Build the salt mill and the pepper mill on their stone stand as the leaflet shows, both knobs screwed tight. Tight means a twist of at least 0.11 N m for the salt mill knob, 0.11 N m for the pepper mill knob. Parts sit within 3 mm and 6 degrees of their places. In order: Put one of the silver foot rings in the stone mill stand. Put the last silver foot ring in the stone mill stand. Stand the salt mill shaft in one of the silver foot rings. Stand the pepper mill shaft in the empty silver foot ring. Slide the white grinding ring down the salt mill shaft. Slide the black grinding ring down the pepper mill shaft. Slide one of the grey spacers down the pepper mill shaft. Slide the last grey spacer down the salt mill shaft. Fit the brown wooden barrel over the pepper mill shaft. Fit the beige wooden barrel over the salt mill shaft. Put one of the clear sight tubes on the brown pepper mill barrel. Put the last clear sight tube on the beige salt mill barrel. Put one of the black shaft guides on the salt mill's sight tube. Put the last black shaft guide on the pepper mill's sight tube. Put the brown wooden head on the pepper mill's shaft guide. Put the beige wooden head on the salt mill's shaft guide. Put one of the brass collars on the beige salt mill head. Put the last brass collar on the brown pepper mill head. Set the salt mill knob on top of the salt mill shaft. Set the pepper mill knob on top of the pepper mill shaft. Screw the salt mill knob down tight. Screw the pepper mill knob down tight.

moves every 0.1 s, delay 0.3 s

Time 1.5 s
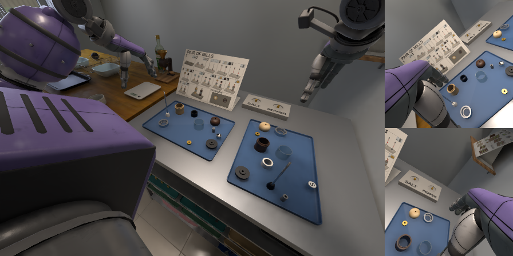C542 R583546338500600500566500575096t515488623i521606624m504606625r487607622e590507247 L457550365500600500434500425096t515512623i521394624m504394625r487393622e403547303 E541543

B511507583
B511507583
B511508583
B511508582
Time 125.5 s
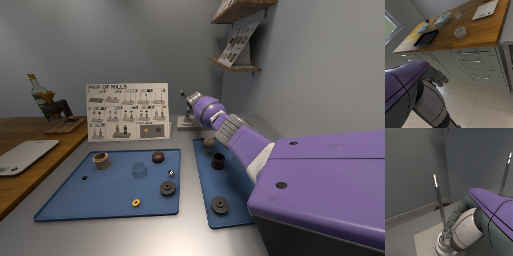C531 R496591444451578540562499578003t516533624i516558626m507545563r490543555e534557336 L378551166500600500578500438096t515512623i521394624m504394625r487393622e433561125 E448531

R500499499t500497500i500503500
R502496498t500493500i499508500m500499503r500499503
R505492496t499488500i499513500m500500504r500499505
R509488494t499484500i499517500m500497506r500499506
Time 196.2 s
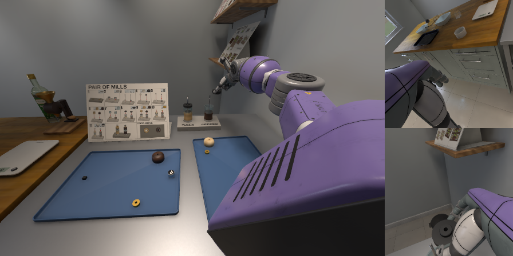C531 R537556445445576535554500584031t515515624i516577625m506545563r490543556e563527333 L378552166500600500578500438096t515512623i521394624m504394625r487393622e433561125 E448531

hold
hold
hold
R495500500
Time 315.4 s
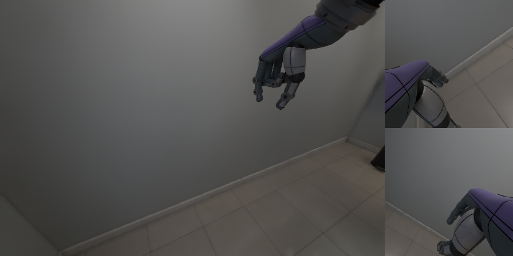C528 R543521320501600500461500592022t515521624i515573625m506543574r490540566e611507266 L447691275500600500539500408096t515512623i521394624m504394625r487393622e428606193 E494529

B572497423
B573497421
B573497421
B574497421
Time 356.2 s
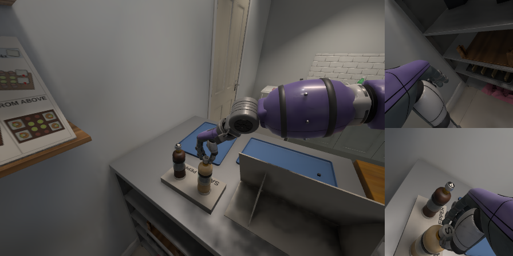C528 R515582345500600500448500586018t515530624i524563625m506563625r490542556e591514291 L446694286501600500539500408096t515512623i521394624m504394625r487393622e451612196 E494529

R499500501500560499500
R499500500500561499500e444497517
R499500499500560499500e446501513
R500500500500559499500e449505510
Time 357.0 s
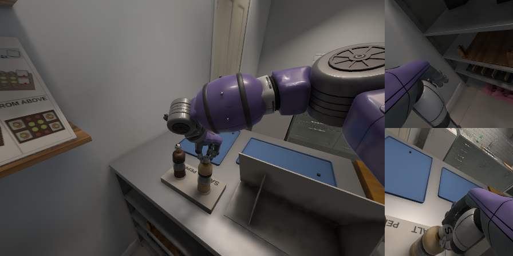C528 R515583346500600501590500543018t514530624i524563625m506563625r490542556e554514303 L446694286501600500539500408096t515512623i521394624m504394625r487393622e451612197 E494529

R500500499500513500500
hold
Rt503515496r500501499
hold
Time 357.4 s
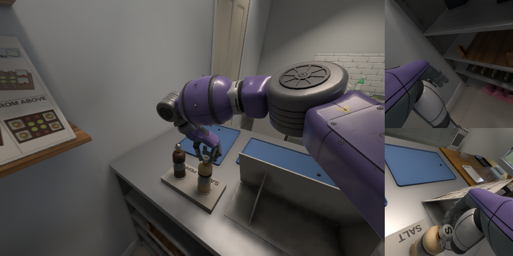C528 R514583345500600501599500487018t515530624i524563625m506563625r490542556e546518304 L446694286501600500539500408096t515512623i521394624m504394625r487393622e451612196 E494529

Rt503512497i499494498m500494498
Rt500505499i500498499m500498499
R500500501t499500500i500501500m500501500r500499501
R500500501500499500500t499499500i500501500m500501500
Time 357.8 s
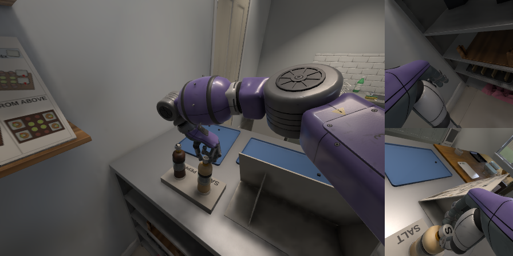C528 R514583345500600500599500486018t515530624i524563625m506562625r490543556e546518304 L446694286501600500539500408096t515512623i521394624m504394625r487393622e451612196 E494529

R500500500499498500500t500498500i500502500m500502500
R500500500499493500500t500498500i500502500m500502500
R500500500500485500500t500495500i500504500m500506500r500500501
R500500500500468500500t500497500i500504500m500505500r500499505
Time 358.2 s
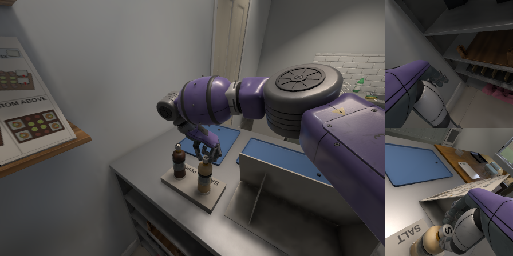C528 R514583345500600500599500487022t515528624i524565625m506564625r490542556e546518304 L446694286501600500539500408096t515512623i521394624m504394625r487393622e451612196 E494529

R500499500500451500500r500498506e529481494
R500499499500444500500r500498506
R500500499500442500500r500499505
R501501500500441500500e549490488
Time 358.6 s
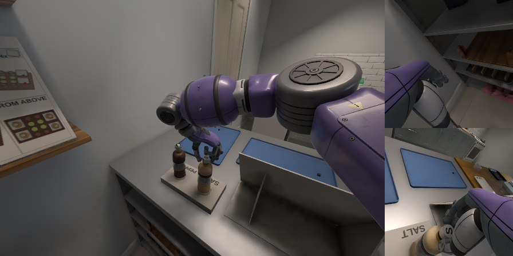C528 R514583345501600500594500533030t515524624i524569625m506570625r490541560e553514303 L446694286501600500539500408096t515512623i521394624m504394625r487393622e451612196 E494529

R501500500500442501500
R501500499499441501500r500500501e554502483
R501500499500443501500
R501500500500444501500e543509482
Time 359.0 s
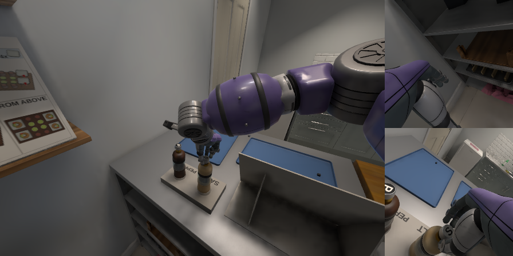C528 R514583345501600500545499589031t514524624i524569625m506570625r490540565e567510300 L446694286501600500539500408096t515512623i521394624m504394625r487393622e451612196 E494529

R501499501500449501500
R501499502500456501500
R500501502500462501500
R500500502500464501500
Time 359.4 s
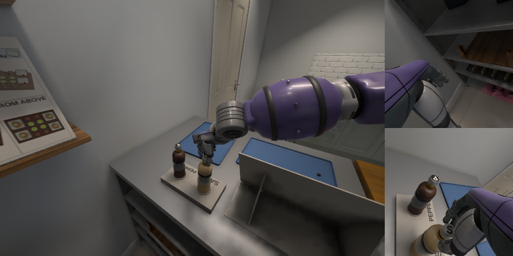C528 R514583345501600500455500589031t514524624i524569625m506570625r490540566e590513291 L446694287501600500539500408096t515512623i521394624m504394625r487393622e451612197 E494529

R501500502499465501500
R501500502499463501500
R501500501500460500500
R500501500500454500500
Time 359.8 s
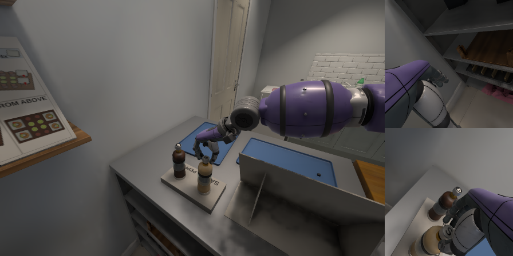C528 R514583345501600501419500558031t514524624i524569625m506570625r490540566e594517290 L446694286501600500539500408096t515512623i521394624m504394625r487393622e451612196 E494529

R500501501500450500500
R499501501500447500500e459515523
R499500500500445500500
R499500500500443499500
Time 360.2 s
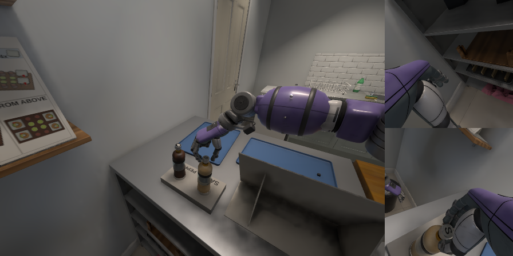C528 R515583345500600500400500499031t515524624i524569625m506570625r490540566e591529295 L446694286501600500539500408096t515512623i521394624m504394625r487393622e451612196 E494529

R500500500500444499500e432501517
R499501500500448498500
R499499500501462498500
R500500500500477498500
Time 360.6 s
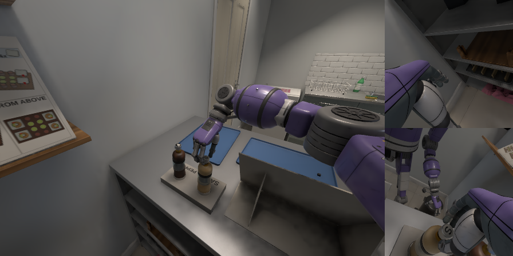C528 R514582345498600500432499427031t515524624i524569625m506570625r490540566e571534304 L446694286500600500539500408096t515512623i521394624m504394625r487393622e451612196 E494529

R502499501501489498500
R501500500
hold
hold
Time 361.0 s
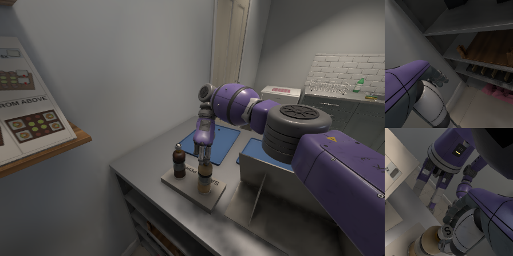C528 R514583345498600499475499403031t515524624i524569625m506570625r490540566e550534307 L446694286501600500539500408096t515512623i521394624m504394625r487393622e451612197 E494529

Rt500503500i500498500m500497500
Rt500505500i500496500m500495500
Rt500505500i500496500m500495500
R500500501500501500500t500505500i500496500m500495500
Rt500504500i500496500m500495500
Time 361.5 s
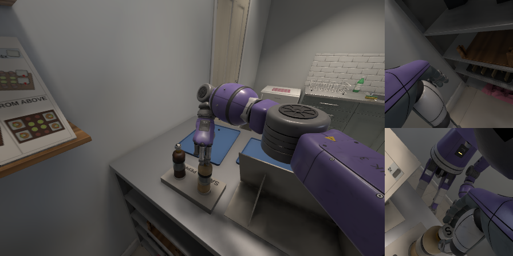C528 R514583345500600500476500403028t515525624i524569625m506569625r490540566e550534307 L446694286501600500539500408096t515512623i521394624m504394625r487393622e451612196 E494529

R500500500500502500500t501500500i500496500m500499500
R500500499500507500500t501503499i499499500m500498499
R500501500500515500500t501510497i499498499m500496498r500500499
R501501500500530500500t501516495i499496498m500493497r500500497e536498498
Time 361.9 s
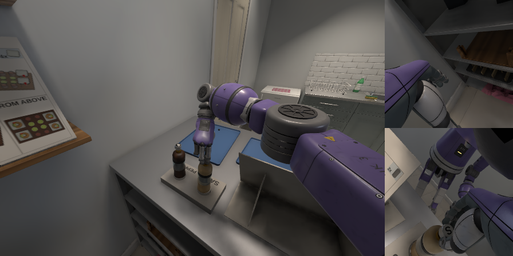C528 R514583346500600500475500403021t515529625i524564625m506564626r490540566e549534307 L446694286501600500539500408096t515512623i521394624m504394625r487393622e451612196 E494529

R501501500500544500500t501514496
R501500500500553501500t501511497r500500497
R501500499500556501500t502512497r500500497e564496482
R501500499500556501500t502514496i499496499m499492497
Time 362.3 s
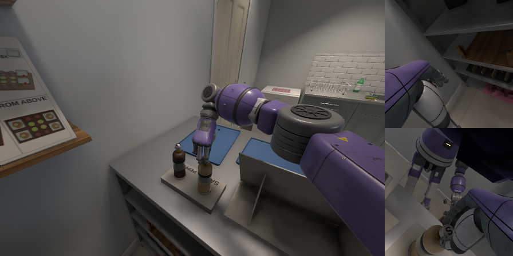C528 R514583346501600500445501417018t515531624i524563625m507564626r490540564e564534306 L446694287501600500539500408096t515512623i521394624m504394625r487393622e451612197 E494529

R500500499500555501500r500500497e549487476
R500500500500550501500r500501497
R500500500501547501500e525476481
R499500500501543501500e514470485
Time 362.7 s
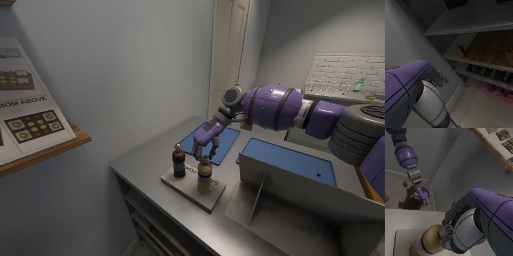C528 R514583345501600500402501483018t515531624i524563625m507564625r490540561e588530297 L446694286501600500539500408096t515512623i521394624m504394625r487393622e451612196 E494529

R499500499501538501500r500501498e504467489
R500500499500536501500
R500500499500536501500e497488498
R500500500500537501500t501513496r500501499
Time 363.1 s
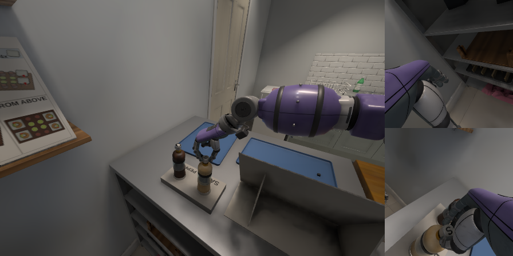C528 R514583345501600500412500548018t515531624i523563625m506564625r490541558e594519291 L446694286501600500539500408096t515512623i521394624m504394625r487393622e451612197 E494529

R500500501500542500500
R499500501500547500500
R499500501500553500500
R499500501500557500500e454492519
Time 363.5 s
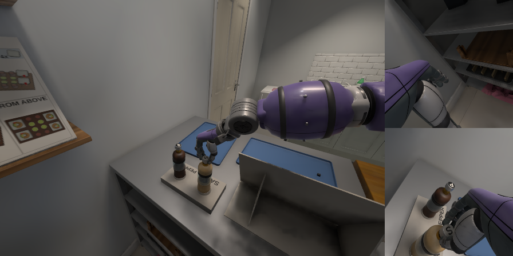C528 R514583345500600500449500586018t515531624i523563625m506564625r490542556e591514292 L446694286501600500539500408096t515512623i521394624m504394625r487393622e451612197 E494529

R499500501500559499500
R500500501500560499500e445499517
R500500500499560499500e445500513
R500500499499559499500e449503509
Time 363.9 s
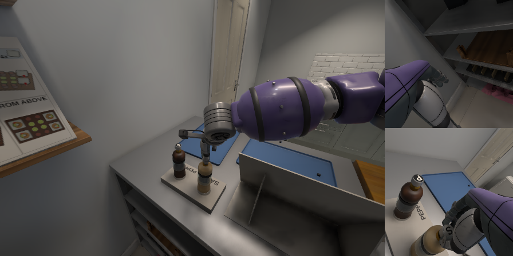C528 R514583345499600500515500599018t515531624i523563625m506564625r490543556e579512297 L446694286501600500539500408096t515512623i521394624m504394625r487393622e451612197 E494529

R500500499499560499500
R499500499499557500500
R499500499499544500500
R500500499500526499500
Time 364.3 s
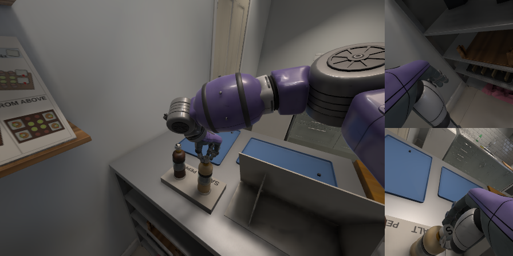C528 R514583345500600500591500542018t515531624i523563625m506564625r490543556e553514303 L446694286500600500539500408096t515512623i521394624m504394625r487393622e451612196 E494529

R500500499500512499500
R500500500500504500500t500511497i500496499m500493497
Rt500509498i500497500m500494498
R500500500
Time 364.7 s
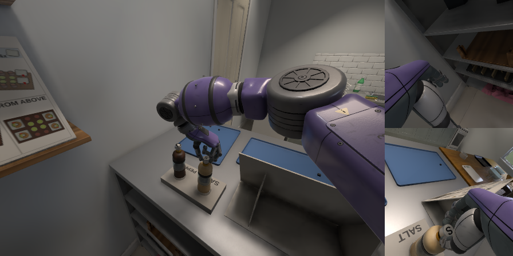C528 R514583345501600500599499487018t515531624i523563625m506564625r490543556e546519304 L446694286501600500539500408096t515512623i521394624m504394625r487393622e451612196 E494529

Rt500507498i500498499m500495498
Rt500503499i500499499m500498499
Rt500500499i500501500m500501500
Rt500499500i500502500
R500500500500498501500t500499500i500502500m500502500
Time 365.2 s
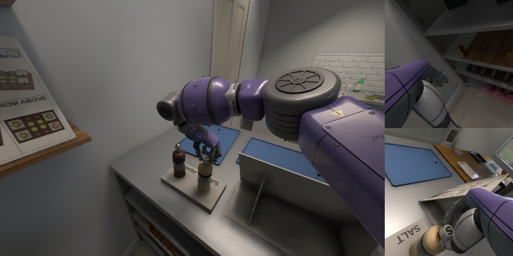C528 R514583345500600500599500486018t514530624i524563625m507564625r490543556e546519305 L446694286501600500539500408096t515512623i521394624m504394625r487393622e451612196 E494529

R500500499500491501500t500498500i500503500m500502500e504493499
R500500499500482500500t500496500i500504500m500504500
R500500499500466500500t500497500i500503500
R500500500500450500500t500497500r500499502
